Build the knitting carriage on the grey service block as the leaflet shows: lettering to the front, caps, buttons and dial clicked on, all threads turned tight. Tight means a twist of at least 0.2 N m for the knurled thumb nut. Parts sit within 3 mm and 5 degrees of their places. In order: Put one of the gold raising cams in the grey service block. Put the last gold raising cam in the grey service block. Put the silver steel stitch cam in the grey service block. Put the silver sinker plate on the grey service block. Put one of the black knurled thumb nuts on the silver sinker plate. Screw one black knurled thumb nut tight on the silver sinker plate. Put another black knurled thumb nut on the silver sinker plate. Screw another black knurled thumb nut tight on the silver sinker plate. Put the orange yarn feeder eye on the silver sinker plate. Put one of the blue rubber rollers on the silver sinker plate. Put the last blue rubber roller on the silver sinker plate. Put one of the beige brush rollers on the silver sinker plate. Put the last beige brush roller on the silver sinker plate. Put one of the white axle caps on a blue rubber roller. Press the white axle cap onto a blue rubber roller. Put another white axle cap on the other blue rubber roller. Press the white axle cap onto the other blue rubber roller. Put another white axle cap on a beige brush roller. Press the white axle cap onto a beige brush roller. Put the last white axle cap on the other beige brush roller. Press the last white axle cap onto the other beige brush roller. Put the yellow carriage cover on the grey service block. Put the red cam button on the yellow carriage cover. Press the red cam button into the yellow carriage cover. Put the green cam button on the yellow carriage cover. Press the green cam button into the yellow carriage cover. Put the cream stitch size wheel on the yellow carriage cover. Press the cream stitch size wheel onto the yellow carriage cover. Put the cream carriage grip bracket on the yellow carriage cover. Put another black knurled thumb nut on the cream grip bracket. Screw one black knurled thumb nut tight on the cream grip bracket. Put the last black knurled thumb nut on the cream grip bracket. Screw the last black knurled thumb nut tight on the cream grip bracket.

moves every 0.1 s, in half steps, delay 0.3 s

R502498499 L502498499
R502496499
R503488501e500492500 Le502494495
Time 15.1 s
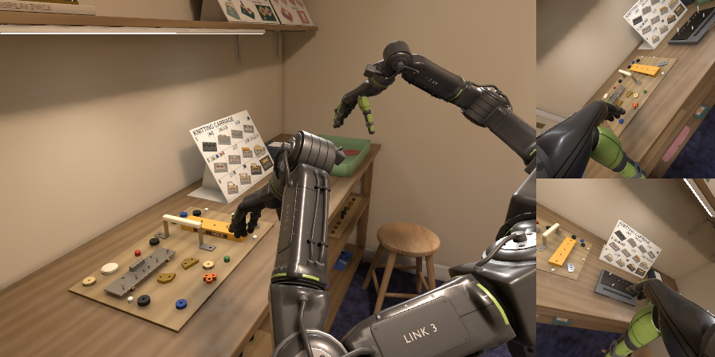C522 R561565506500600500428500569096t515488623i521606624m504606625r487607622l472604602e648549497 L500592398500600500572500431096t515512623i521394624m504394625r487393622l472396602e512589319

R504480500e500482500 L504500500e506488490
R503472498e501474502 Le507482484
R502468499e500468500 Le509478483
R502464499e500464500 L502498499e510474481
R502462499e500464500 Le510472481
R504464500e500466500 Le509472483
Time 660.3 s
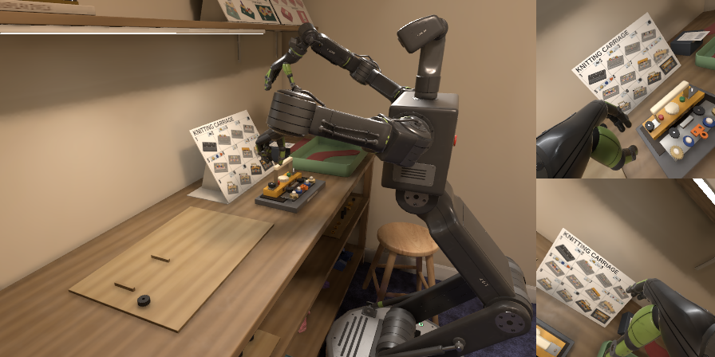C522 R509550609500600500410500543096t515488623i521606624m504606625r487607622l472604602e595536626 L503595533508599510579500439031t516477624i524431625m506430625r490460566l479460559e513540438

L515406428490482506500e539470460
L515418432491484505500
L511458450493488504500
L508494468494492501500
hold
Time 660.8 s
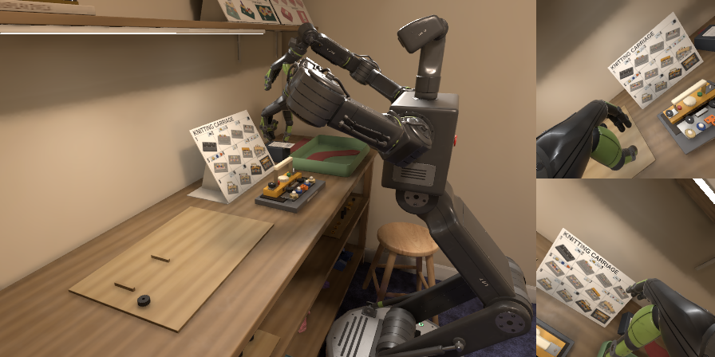C522 R509550609500600500410500543096t515488623i521606624m504606625r487607622l472604602e595536626 L507570513501600503588500452031t515477624i524431625m506430625r490460566l479461560e524530424

hold
hold
L503498498
L503498498
R503498496498500501500
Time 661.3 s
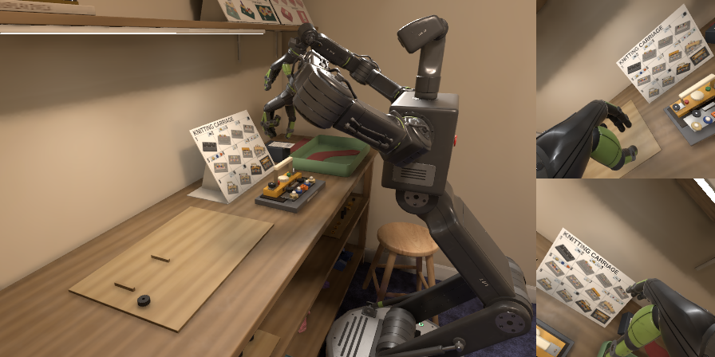C522 R509550609500600500410500543096t515488623i521606624m504606625r487607622l472604602e595536626 L508568507500600500590500456031t515477624i524431625m506430625r490460566l479461560e527530420

R500502491492500502500
R495506482487500505500
R491506475479502507500
R490508466471502509500
R488508458464504509500
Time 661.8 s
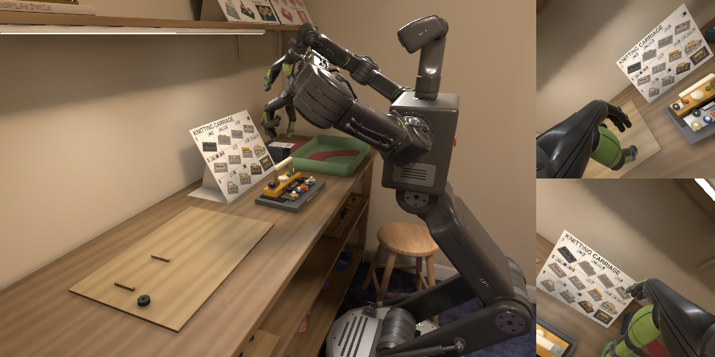C522 R509550607499600496410501543096t515488623i521606624m504606625r487607622l472604602e595536626 L508568507500600500590500456031t515477624i524431625m506430625r490460566l479461560e527530420

R489506451457504510500e503522510
R489504444449506510500e504524511
R489498440441508510500e504532511
R493490438433510508500e501536511
R495480438425512505500e505542513
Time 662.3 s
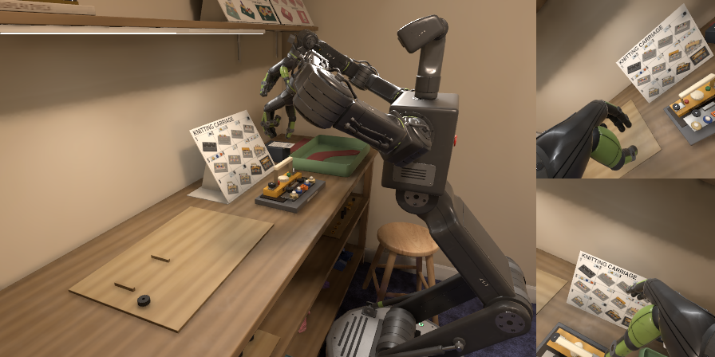C522 R505552595490593465411507544096t515488623i521606624m504606625r487607622l472604602e594541628 L508568507500600500590500456031t515477624i524431625m506430625r490460566l479461560e527530420

R500468443418512500500e508546514
R504460450412514494500e510548513
R507448459405514489500e514548513
R510438474400514485500
R511432491393514480500
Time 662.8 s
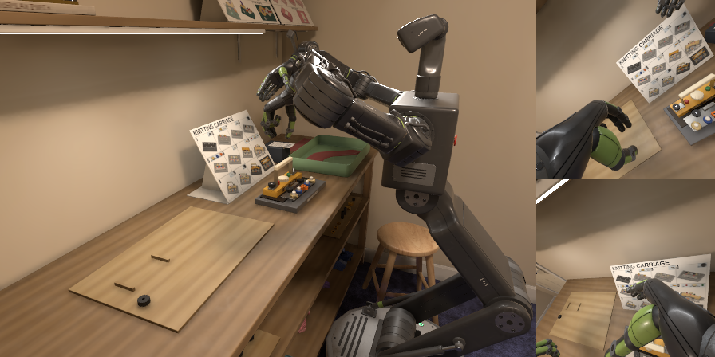C522 R502546576480549415415535540096t515488623i521606624m504606625r487607622l472604602e596551631 L508568507500600500590500456031t515477624i524431625m506430625r490460566l479461560e527529420

R515426510387512474500
R516426528384508469500
R516426537382502465500
R516428541384498464500e525526509
R514434538388494464500e523510508
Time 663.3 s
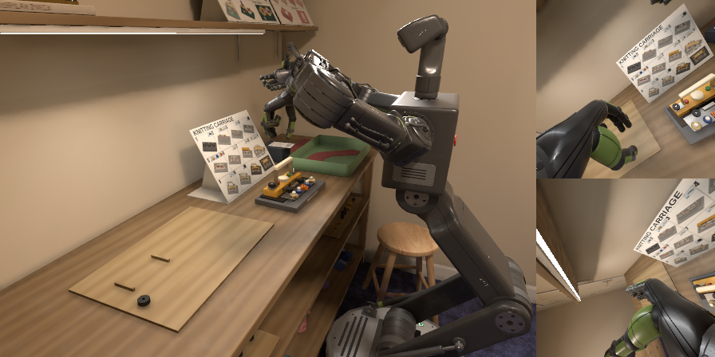C522 R504525574468461414429570495096t515488623i521606624m504606625r487607622l472604602e600565634 L508568507500600500590500456031t515477624i524431625m506430625r490460566l479461560e527530420

R512444534393492464500e520500507
R508458530397490463500
R502478529402488463500
R500496530403488462500
R500514532402490461500
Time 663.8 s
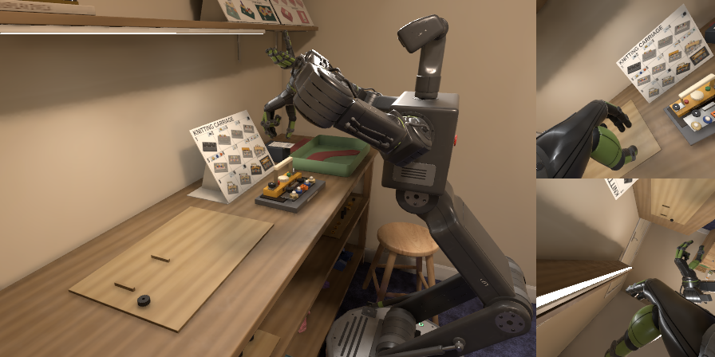C522 R507506587446418485453545424096t515488623i521606624m504606625r487607622l472604602e607570636 L508568507500600500590500456031t515477624i524431625m506430625r490460566l479461560e527529420

R500532532401492459500e515490506
R500550532404494460500e514488504
R503566530404498460500e516484505
R506578524403502458500e515482506
R512594518404506455500e514484504 Le499502498
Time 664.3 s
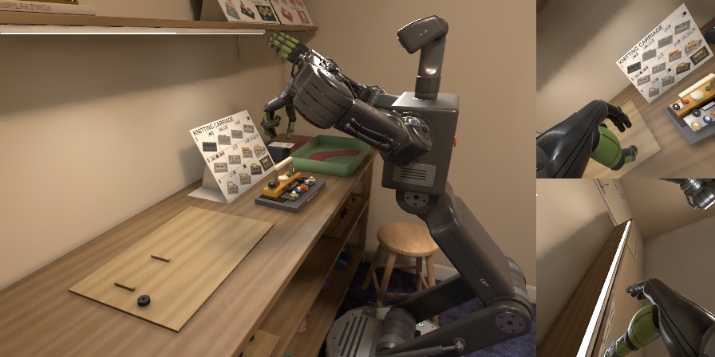C522 R505512598419458542465476409096t515488623i521606624m504606625r487607622l472604602e611567638 L508568507501600500590499456031t515477624i524431625m506430625r490460566l479461560e527530420

R521598509411508456500e513484502 Le499502498
R530598500417510454500e513482502 Le500500500
R535596492426514454500e511482503
R541588487436516455500e508482502
R549584484442518457500e507484501
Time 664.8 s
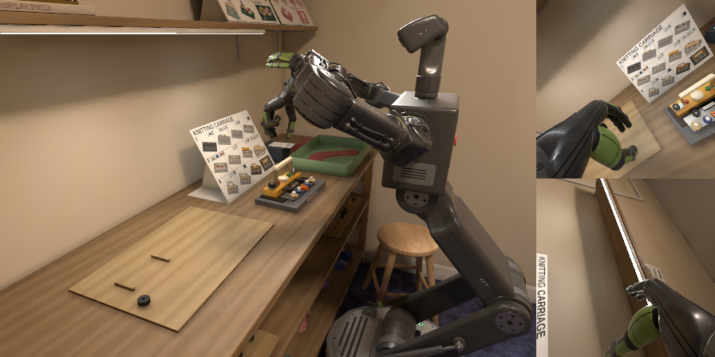C522 R508539604420536549442431456096t515488623i521606624m504606625r487607622l472604602e615563639 L508568507501600500590499456031t515477624i524431625m506430625r490460566l479461560e527530420

R553578484450520459500e507486501
R557574484457522460500e507484501
R560566485462522461500e507486501
R563556486468522463500e508490502
R559546487474520466500e504490500
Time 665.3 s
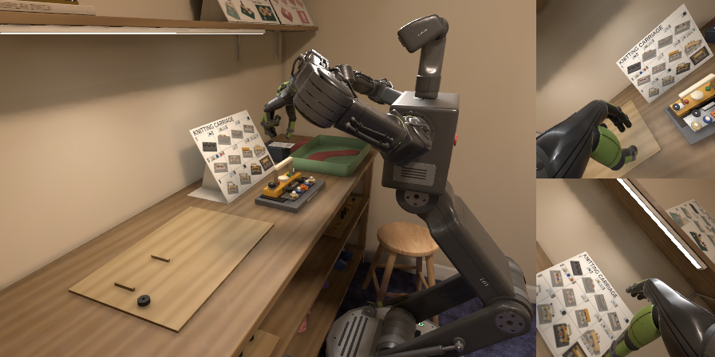C522 R522565599451584525414449505096t515488623i521606624m504606625r487607622l472604602e618559639 L508568507500600500590500456031t515477624i524431625m506430625r490460566l479461560e527529420

R557542487478518469500e504492500
R551534490483518473500e505492502
R548528492486516476500e504490500
R542522493491514480500
R534518495493510483500
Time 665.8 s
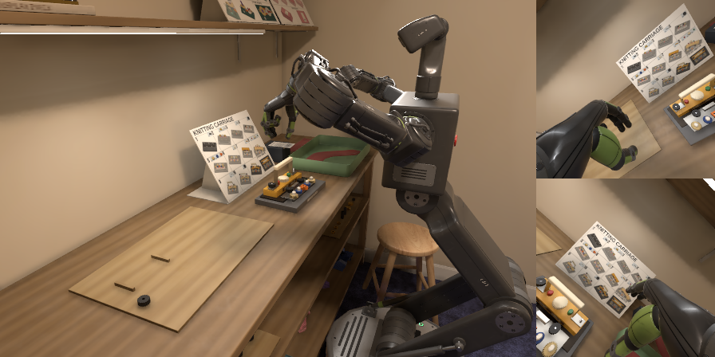C522 R539580595483598507407482532096t515488623i521606624m504606625r487607622l472604602e620556640 L508568507501600500590499456031t515477624i524431625m506430625r490460566l479461560e527530420

R525510495495508487500
R519506496498506492500
R511502499498502497500
hold
hold
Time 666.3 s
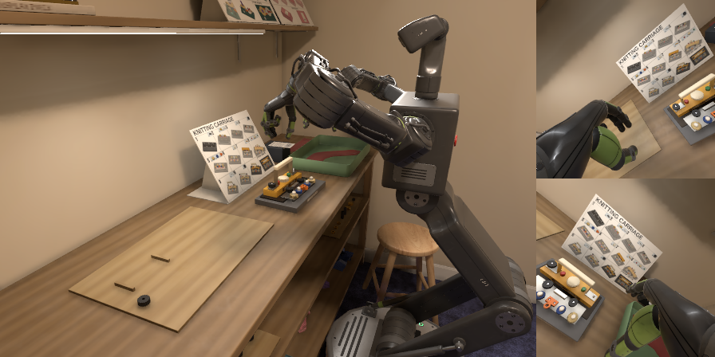C522 R549586593499600500410499543096t515488623i521606624m504606625r487607622l472604602e621555640 L508568507500600500590500456031t515477624i524431625m506430625r490460566l479461560e527530420

hold
hold
hold
R503496498
hold
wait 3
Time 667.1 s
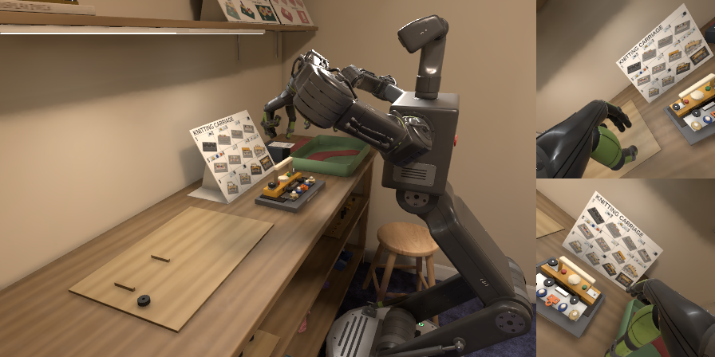C522 R549586593500600500410501543096t515488623i521606624m504606625r487607622l472604602e621555640 L508568507500600500590500456031t515477624i524431625m506430625r490460566l479461560e527530420

Ri501500500r500495501
Rm501500500r500472499l501485506
Ri502500500m502500500r501440477l505454502
Rr502441452l507436478
Rr504465447l506452454
Rr503492466l504480458
Rr500500488l501499479
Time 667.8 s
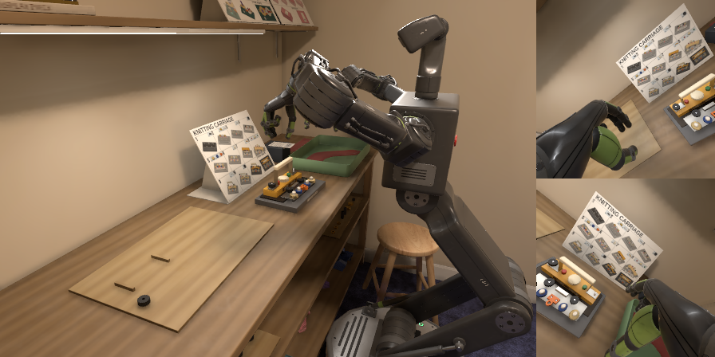C522 R549586593500600500410500543096t515488623i523606624m505606625r486560612l473573609e621555640 L508568507500600500590500456031t515477624i524431625m506430625r490460566l479461560e527530420

Rl500501493
Rr500500499l500501497 B500501502
Rr500500499 B501507512
Rl501500499 B503516527
R498496492 B505525543
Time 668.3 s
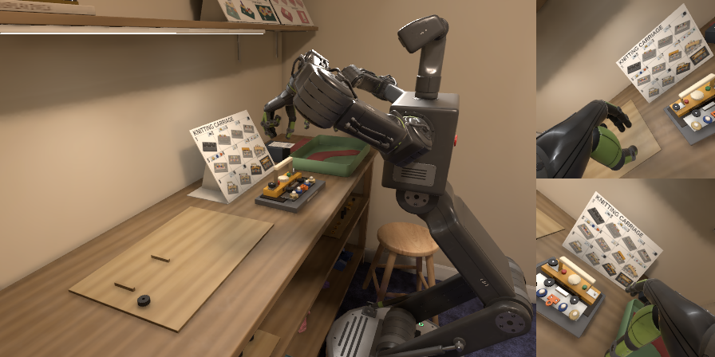C522 R549586593500600500410500543096t515488623i523606624m506606625r490540567l478539562e621555640 L508568507500600500590500456031t515477624i524431625m506430625r490460566l479461560e527530420

B506532555
B506537563
B506540569
B506540568
B506538565
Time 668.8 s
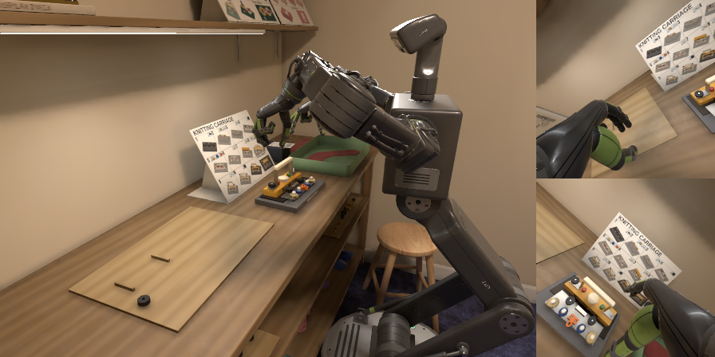C522 R531586573500600500405500530096t515488623i523606624m506606625r490540566l479539560e599554631 L502568482501600500595499470031t515477624i524431625m506430625r490460566l479461560e532530401

B505533558
B504527547
B504519532
B502510517
B502504509
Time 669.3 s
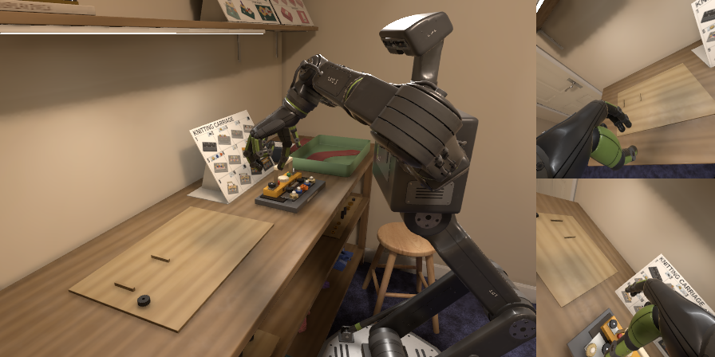C522 R507585532501600500400501506096t515488623i523606624m506606625r490540566l479539560e559555605 L501568437501600500600500493031t515477624i524431625m506430625r490460566l479461560e550530366

B506507516
B511514531
B515522547
B519528558
B522532566
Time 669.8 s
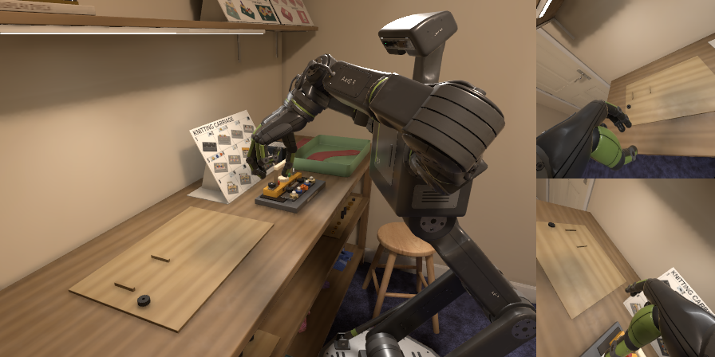C522 R502585521500600499400500499096t515488623i523606624m506606625r490540566l479539560e547555595 L503567426500600499600500501031t515477624i524431625m506430625r490460566l479461560e557529356

B523533569
B522533569
B520530565
B518526556
B515520544
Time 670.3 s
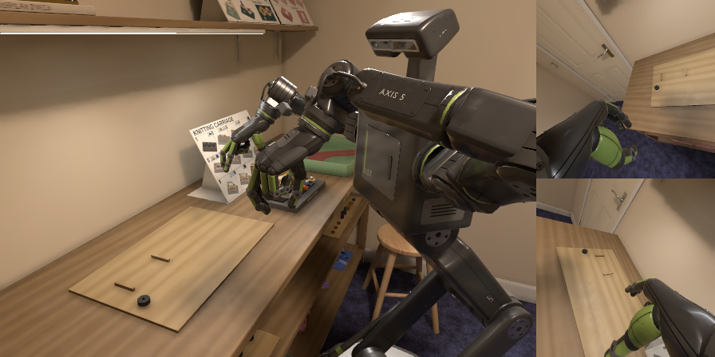C522 R483586478501600500403501475096t515488623i523606624m506606625r490540566l479539560e512554564 L506568386501600500597499524031t515477624i524431625m506430625r490460566l479461560e574530334

B510514529
B504506514
hold
hold
hold
